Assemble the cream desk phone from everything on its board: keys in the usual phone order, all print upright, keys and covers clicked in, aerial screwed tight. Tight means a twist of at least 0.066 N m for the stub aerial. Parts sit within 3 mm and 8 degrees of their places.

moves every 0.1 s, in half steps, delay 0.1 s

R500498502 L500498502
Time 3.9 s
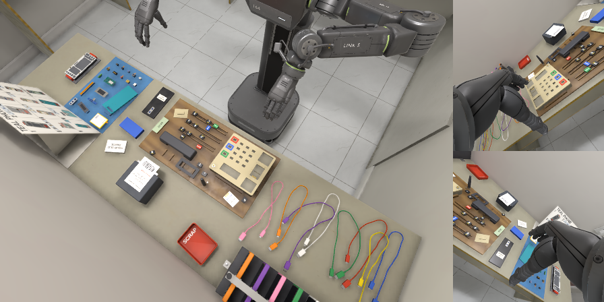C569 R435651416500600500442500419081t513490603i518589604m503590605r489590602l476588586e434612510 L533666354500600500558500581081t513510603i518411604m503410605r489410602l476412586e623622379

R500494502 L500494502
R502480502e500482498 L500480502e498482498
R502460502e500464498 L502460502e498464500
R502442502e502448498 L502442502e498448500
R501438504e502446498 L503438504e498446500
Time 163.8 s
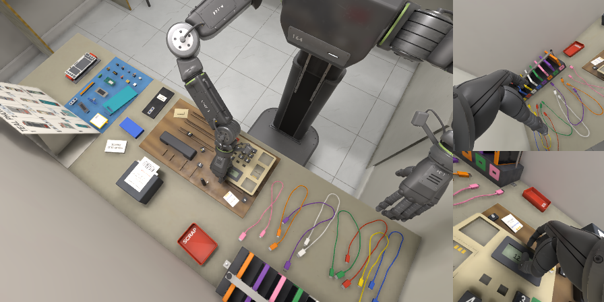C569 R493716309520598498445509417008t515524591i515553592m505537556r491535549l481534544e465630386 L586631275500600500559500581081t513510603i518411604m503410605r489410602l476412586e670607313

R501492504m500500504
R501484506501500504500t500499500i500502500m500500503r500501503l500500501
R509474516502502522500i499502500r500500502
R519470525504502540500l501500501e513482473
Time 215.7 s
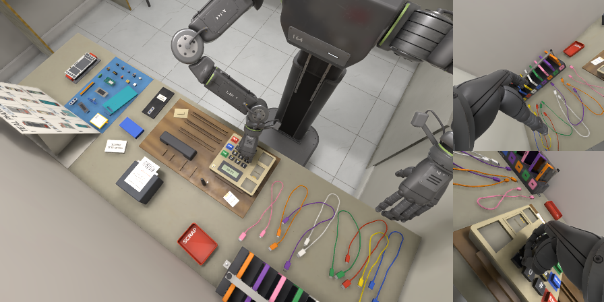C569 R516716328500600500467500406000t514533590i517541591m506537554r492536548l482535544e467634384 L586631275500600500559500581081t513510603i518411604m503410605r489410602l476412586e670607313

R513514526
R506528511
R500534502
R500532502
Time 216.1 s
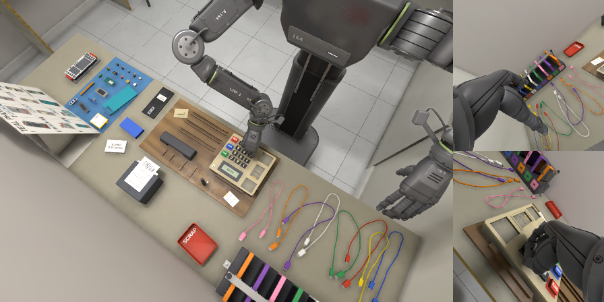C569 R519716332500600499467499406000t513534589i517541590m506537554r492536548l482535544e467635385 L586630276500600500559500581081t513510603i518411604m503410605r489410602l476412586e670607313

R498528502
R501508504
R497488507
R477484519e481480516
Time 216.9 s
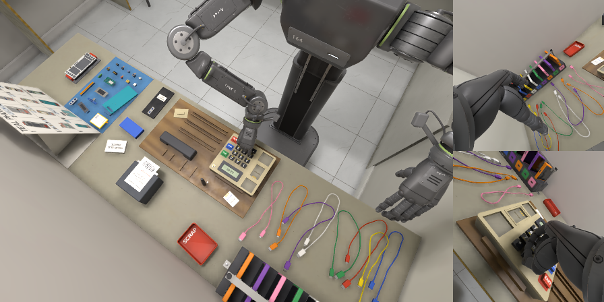C569 R515715335500600500467500406000t513533590i517541591m506537554r492536548l482535544e464633389 L586631275500600500559500581081t513510603i518411604m503410605r489410602l476412586e670607313

R496534501
R498532502
R496526503
R496504503
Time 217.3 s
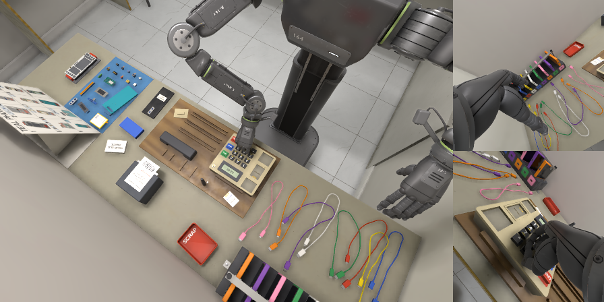C569 R514716336500600499467499406000t513533588i518541589m506537554r492536548l482535544e464634390 L586630276500600500559500581081t513510603i518411604m503410605r489410602l476412586e670607313

R496482503e495484497
R498478502
hold
R501488504
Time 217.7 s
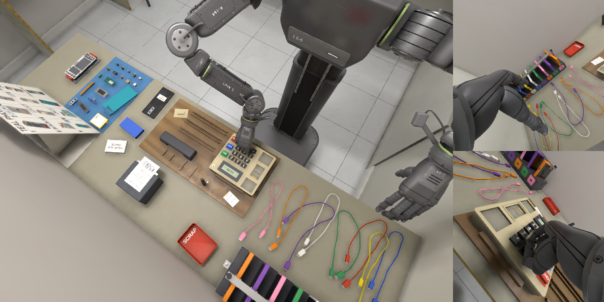C569 R513716336500600500467500406000t514533590i517541590m506537554r492536548l482535544e463633390 L586631275500600500559500581081t513510603i518411604m503410605r489410602l476412586e670607313

hold
hold
hold
hold
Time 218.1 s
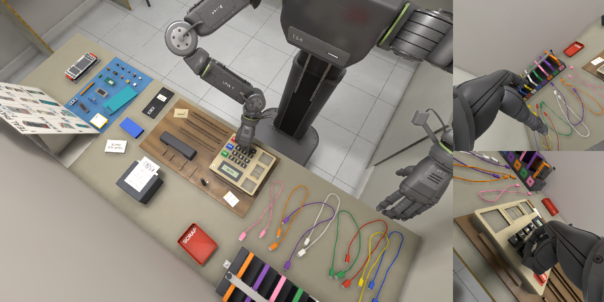C569 R513714336500600500467500406000t514533590i517541591m506537554r492536548l482535544e463632390 L586631275500600500559500581081t513510603i518411604m503410605r489410602l476412586e670607313

Rt501503499i499499499
Rm500500501r500500501l501500501
Rt501502499m500500502r500499501
R500500502r500499502l500499502
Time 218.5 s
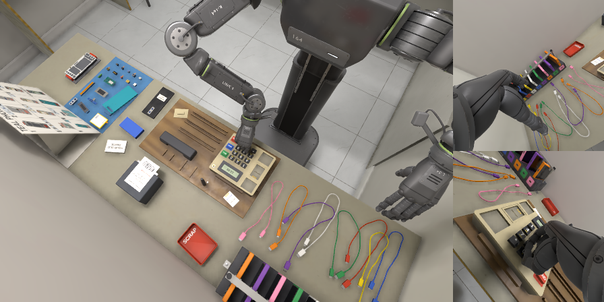C569 R513714336500600500467500406000t514533590i516542591m506537555r492536549l482535544e463632390 L586631275500600500559500581081t513510603i518411604m503410605r489410602l476412586e670607313

hold
hold
R477500517m499500501
R457504531
R459512531i501499499m500500501
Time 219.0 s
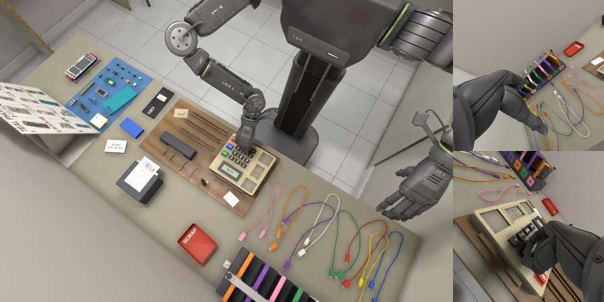C569 R513714336500600500467500406000t514533590i516542591m506537556r492535551l482534546e463632391 L586631275500600500559500581081t513510603i518411604m503410605r489410602l476412586e670607313

R476522521
R490530510e502530520
R496534503e505534515
R499532504t501503499i500497499m500500499
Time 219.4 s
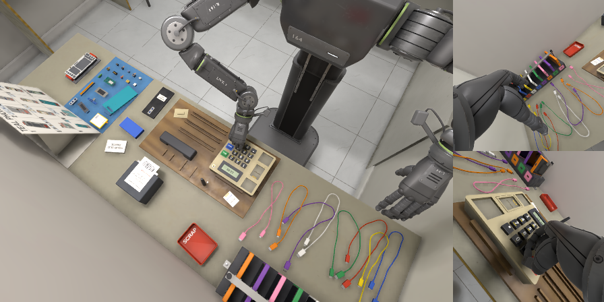C569 R508716340500600499467500406000t514534589i517542590m506537557r492535551l482534546e460632396 L586631275500600500559500581081t513510603i518411604m503410605r489410602l476412586e670607313

R499526504m500500498r500500499l501501499
R499506504i500497501r500501498
R496488501m500500498l500501498
R485482485t502504501i500496501
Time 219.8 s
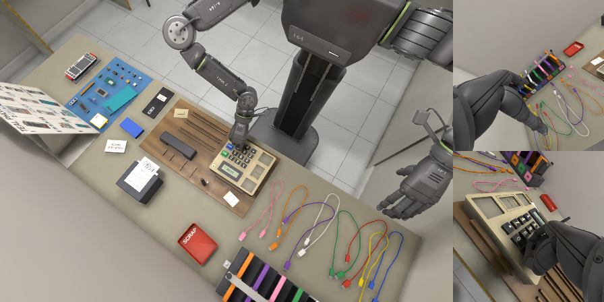C569 R508716340500600499467499406000t514534588i517542589m506537556r492535550l482534545e460634398 L586631276500600500559500581081t513510603i518411604m503410605r489410602l476412586e670607313

R475484468
R480496471
R489514484t501505498i500497498e506500489
R497528495r500500499e508512490
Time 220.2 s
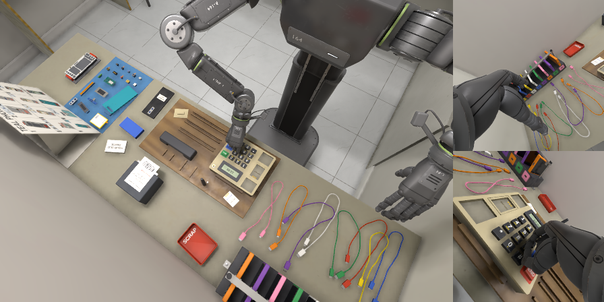C569 R505715337500600500467500406000t514533590i517541591m506537554r492536549l482535544e459632398 L586631275500600500559500581081t513510603i518411604m503410605r489410602l476412586e670607313

R498534500e509516492
R498534502
R496528503
R496508503
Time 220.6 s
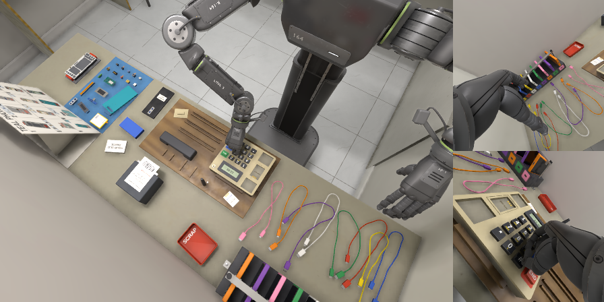C569 R505716335500600499467499406000t513533588i517541589m506537554r492536548l482535544e460633396 L586630276500600500559500581081t513510603i518411604m503410605r489410602l476412586e670607313

R496490499
R484484483
R475486466
R480496471
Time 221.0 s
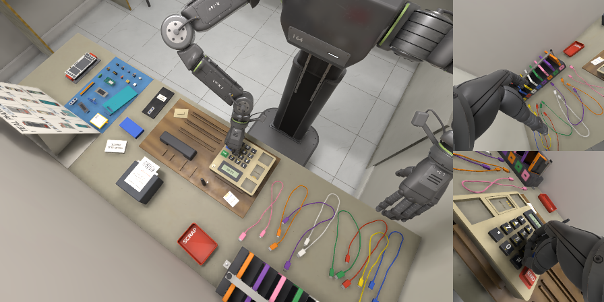C569 R504716334500600500467500406000t514534590i517542591m506537554r492536548l482535544e460632397 L586631275500600500559500581081t513510603i518411604m503410605r489410602l476412586e670607313

R489512484i500496498e507500486
R497526496
R498532500
R496534503
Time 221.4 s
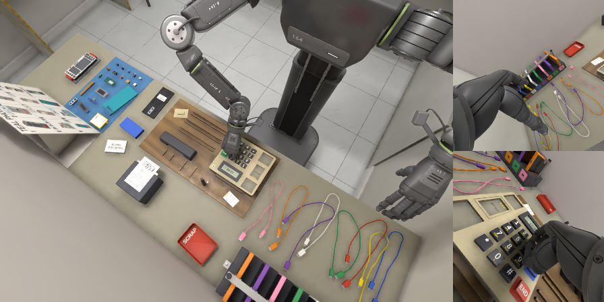C569 R501716330500600500467500406000t513534590i517541591m506537554r492536548l482535544e460631395 L586630275500600500559500581081t513510603i518411604m503410605r489410602l476412586e670607313

R496528503
R496508503
R494490499
R484484483
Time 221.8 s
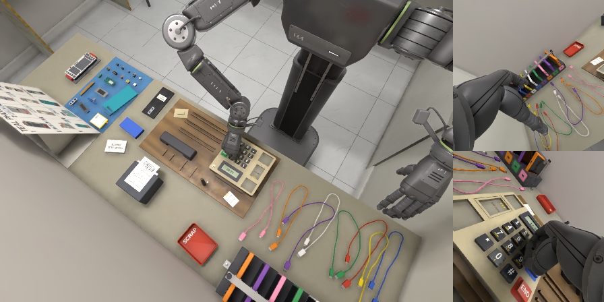C569 R501716330500600499467499406000t513533589i517541589m506537554r492536548l482535544e460632395 L586631276500600500559500581081t513510603i518411604m503410605r489410602l476412586e670607313

R475486466e501480485
R480498471e505486483
R489514486
R495526497
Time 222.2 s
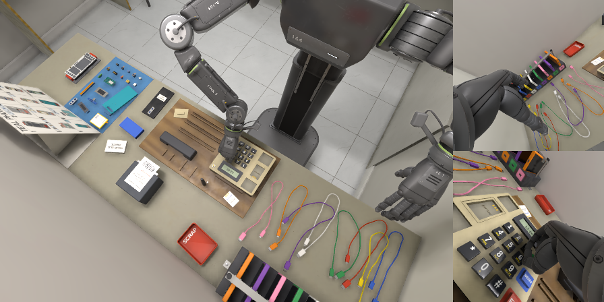C569 R498715326500600500467500406000t513534590i516542591m506537554r492536548l482535544e460630394 L586631275500600500559500581081t513510603i518411604m503410605r489410602l476412586e670607313

R498532502
R499534504
R497528505
R497504505
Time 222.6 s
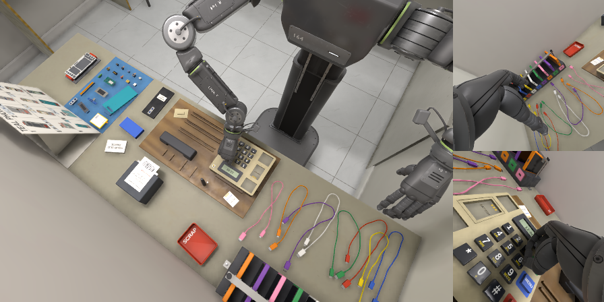C569 R498716325500600499467499406000t513534589i517542590m506537554r492536548l482535544e461631393 L586630276500600500559500581081t513510603i518411604m503410605r489410602l476412586e670607313

R497482505
R497478505
hold
R501488506
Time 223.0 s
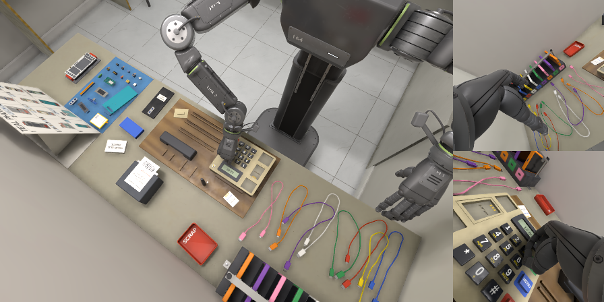C569 R497715325500600500467500406000t513534590i516542591m506537554r492536548l482535544e460630394 L586631275500600500559500581081t513510603i518411604m503410605r489410602l476412586e670607313

hold
hold
hold
R473502518e489488517
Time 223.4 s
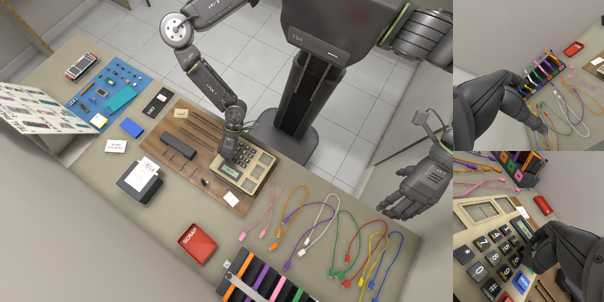C569 R497713326500600500467500406000t513534590i516542591m506537554r492536548l482535544e460629394 L586631275500600500559500581081t513510603i518411604m503410605r489410602l476412586e670607313

R452506534t502503499i500498499
R454514534m500500501r500500501l501500501
R472522524t501502499m500500502r500499502l501499502
R490530510
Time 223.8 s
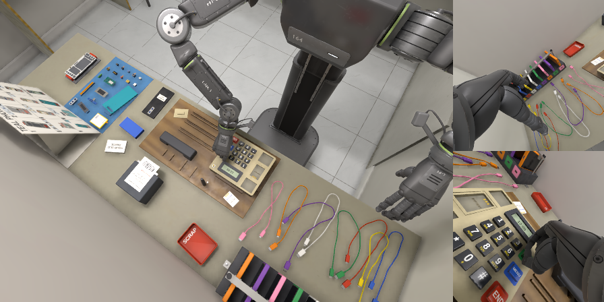C569 R492714329500600500467500406000t514534591i516542591m506537555r492536548l482535544e458628398 L586631275500600500559500581081t513510603i518411604m503410605r489410602l476412586e670607313

R496534503i501498499
R498534502t502504498i501497498
R497528505t501504499m500500499r500501499l500501499
R499508504t501505500i500496500
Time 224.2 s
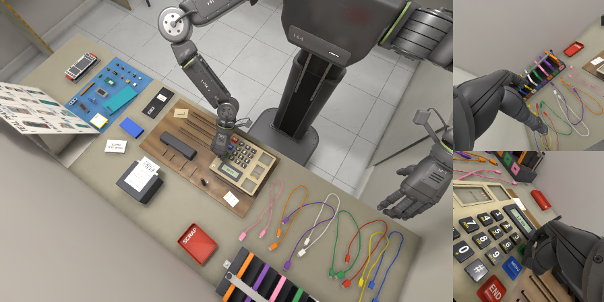C569 R491716330500600499467499406000t514533588i517542589m506537556r492535550l482534545e458629399 L587631276500600500559500581081t513510603i518411604m503410605r489410602l476412586e670607313

R502488510i500496501m500500498
R519484533e492490512
R534486556r499500499l500500499e492496520
R534498554
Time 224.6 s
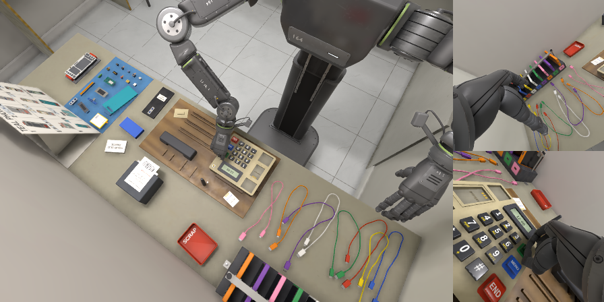C569 R491716331500600500467500406000t514534590i517542591m506537554r492536549l482535545e457629400 L586631275500600500559500581081t513510603i518411604m503410605r489410602l476412586e670607313

R522514536r500500499
R509528514
R503534504
R500534502502500500500
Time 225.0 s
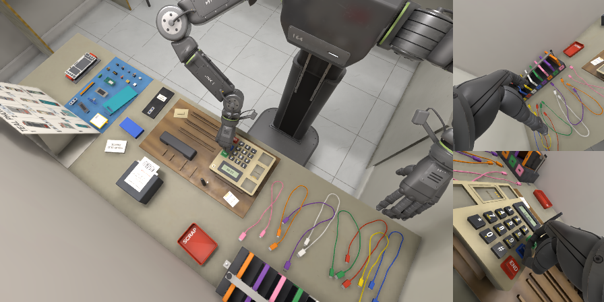C569 R496716337500600499467499406000t514534590i517542591m506537554r492535548l482535544e457630403 L586630276500600500559500581081t513510603i518411604m503410605r489410602l476412586e670607313

R500528502
R501508504
R504490509
R521484532e494492509
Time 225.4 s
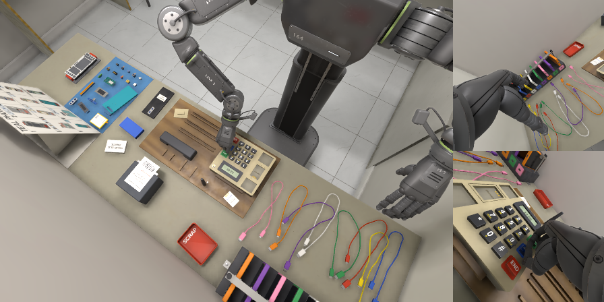C569 R496716337500600499466499406000t513533588i517542589m506537554r492535548l482535544e457631403 L586631276500600500559500581081t513510603i518411604m503410605r489410602l476412586e670606313

R536486554
R535498552
R521514534
R507528515
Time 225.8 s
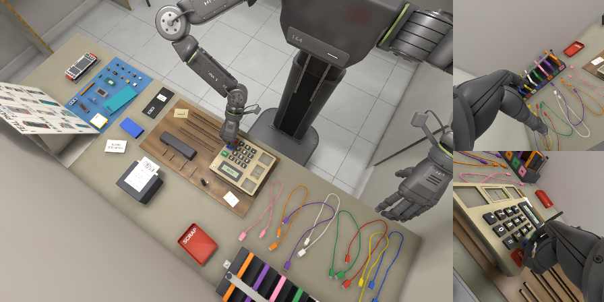C569 R500715343500600500467500406000t513534590i517542591m506537554r492535548l482535544e456631405 L586631275500600500559500581081t513510603i518411604m503410605r489410602l476412586e670607313

R501534504
R501534504
R499528504
R499504504
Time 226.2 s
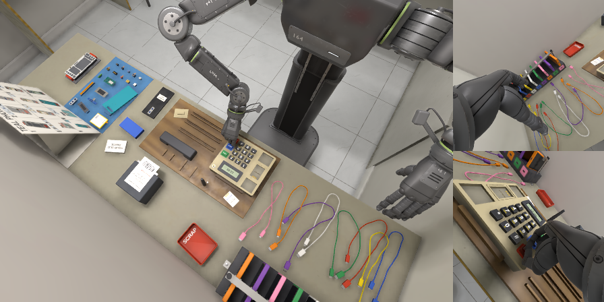C569 R501716344500600499467499406000t513533588i517542589m506537554r492535548l482535544e457633406 L586631276500600500559500581081t513510603i518411604m503410605r489410602l476412586e670607313

R499482504e495484497
R499478504
hold
hold
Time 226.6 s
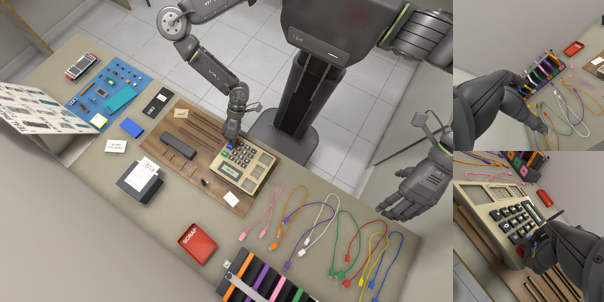C569 R501715344500600500467500406000t513534590i517542591m506537554r492535548l482535544e456631406 L586631275500600500559500581081t513510603i518411604m503410605r489410602l476412586e670607313

hold
hold
hold
R500494500t502503498i500498498m500500501r500500501l500500501
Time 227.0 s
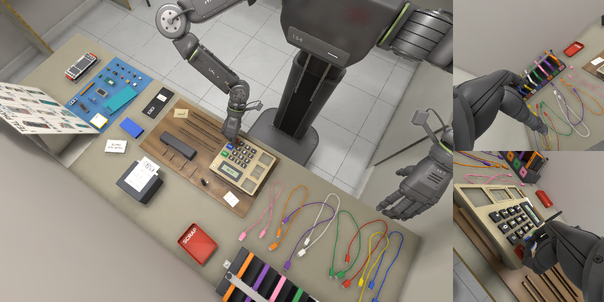C569 R501713345500600500467500406000t513534590i517541591m506537554r492535548l482535544e456630406 L586631275500600500559500581081t513510603i518411604m503410605r489410602l476412586e670607313

R500486500t501495501i499506500m500500503r500500502l501499503
R500474498500496500500t501488501i499515501m500500505r500499503l500499503
R495462495500492500500t500486501i498517501m500500505r500498506l500499505
R486444482500484500500i498512500m499500505r500499505
